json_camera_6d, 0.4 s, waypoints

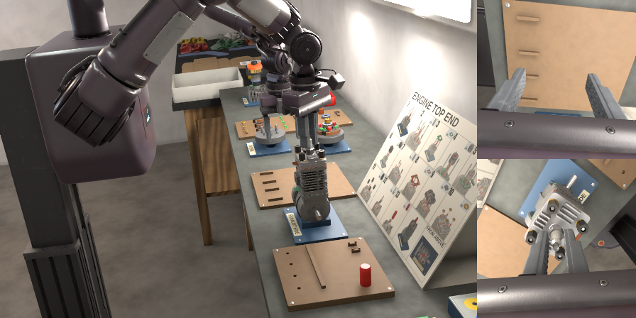R 156 -41 1197, 11 92 37, -71 33 -62, 17. L 122 -63 1456, 11 92 37, 99 -13 4, 69. Base. Camera 630, -11 -92 -38
{"right": {"position": [0.156, -0.041, 1.197], "rotation": [0.700, 0.196, -0.687, -0.707, 0.332, -0.625], "gripper": 0.017}, "left": {"position": [0.122, -0.063, 1.456], "rotation": [-0.089, -0.365, 0.927, 0.990, -0.133, 0.043], "gripper": 0.069}, "base": [0.000, 0.000, 0.000]}

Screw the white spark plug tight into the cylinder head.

{"right": {"position": [0.156, -0.041, 1.197], "rotation": [0.992, -0.127, 0.024, 0.070, 0.370, -0.926], "gripper": 0.017}, "left": {"position": [0.122, -0.063, 1.456], "rotation": [-0.088, -0.366, 0.926, 0.990, -0.132, 0.042], "gripper": 0.069}, "base": [0.000, 0.000, 0.000]}
